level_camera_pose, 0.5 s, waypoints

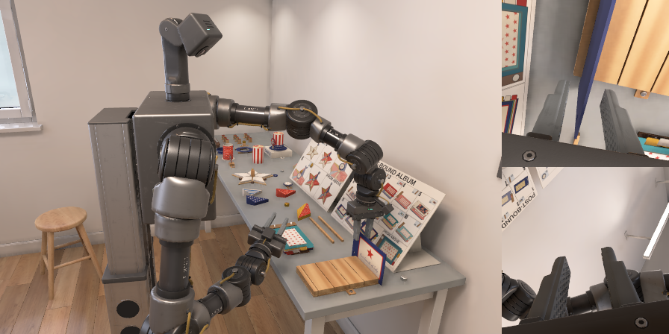R 98 563 1057, 44 -34 83, -89 -25 38, 32. L 372 620 1061, 0 100 0, -96 0 -29, 32. Base. Camera 731, 0 34 94, 100 -1 0
R524641514544466583411475538032 L593655515500600500404500471032 B500500500

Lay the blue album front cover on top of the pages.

L593655515500600500404500470000
